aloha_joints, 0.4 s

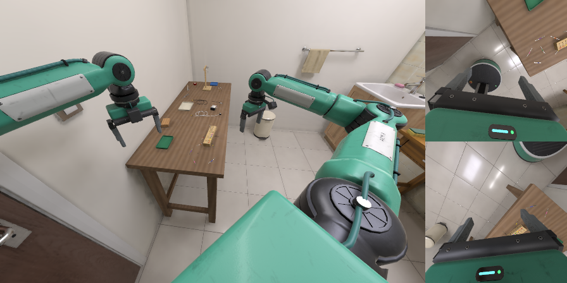R joints 90 88 -81 106 92 -98 19, 463 -552 219, 0 0 -100, 0 100 0, 110. L joints 105 4 -87 79 103 -96 76, 570 -95 308, 0 0 -100, 0 -100 0, 110. Torso joints 611. Camera 122 -55 610, 60 -46 -65, -61 -79 0
[1.825, 0.071, -1.522, 1.375, 1.806, -1.681, 1.325, 1.00, 1.577, 1.529, -1.421, 1.854, 1.613, -1.719, 0.327, 1.00, 0.611]

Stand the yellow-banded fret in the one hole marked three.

[1.824, 0.071, -1.523, 1.374, 1.807, -1.682, 1.323, 1.00, 1.567, 1.480, -1.420, 1.825, 1.607, -1.712, 0.373, 0.65, 0.611]
